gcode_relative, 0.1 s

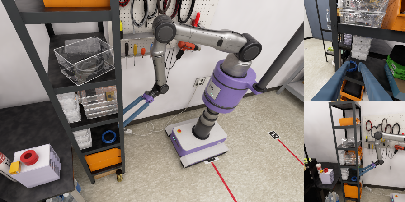R 876 -41 104, 84 19 -51, 22 -98 0, 47. Camera 1006 697 1119, -31 -62 -72, -93 35 10

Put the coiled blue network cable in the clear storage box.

G91 G1 X15.9 Y1.1 Z-8.1 A0.0 B0.0 C-0.5 S46.8
